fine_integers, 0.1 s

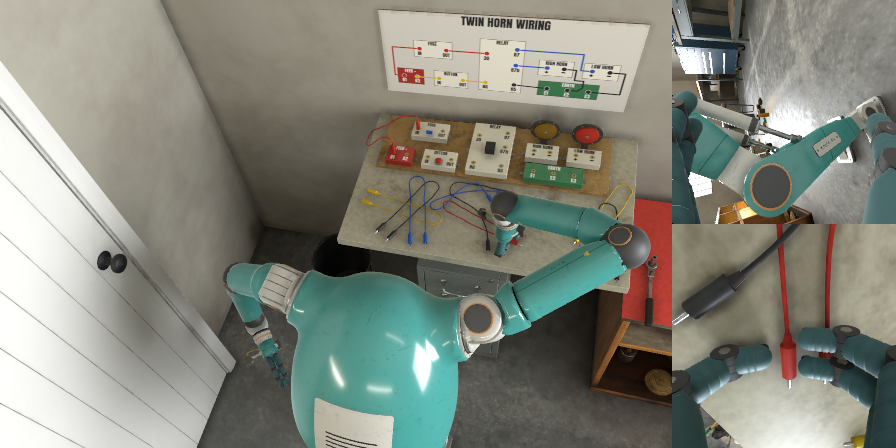R 429 -253 862, 20 -7 -98, 93 -30 21, 18, tips 0 -17 128, 12 18 131, -12 18 130. L 23 370 455, -68 -63 -38, 25 29 -93, 126, tips 0 75 145, 12 -74 147, -12 -74 147. Base. Camera -509 -291 2340, 50 29 -82, 29 -94 -16
42892,-25269,86223,23899,17402,1776,1753,0,-1709,12826,1151,1757,13073,-1152,1752,13026,2325,36989,45493,-8635,-21065,13890,12610,0,7514,14544,1151,-7405,14655,-1151,-7405,14655,0,0,0

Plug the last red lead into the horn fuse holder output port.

42947,-25308,85809,23855,17324,1831,1328,0,-1411,13032,1151,1357,13073,-1152,1352,13126,2365,37000,45496,-8632,-21060,13890,12610,0,7515,14544,1152,-7406,14654,-1151,-7406,14654,-4,0,1
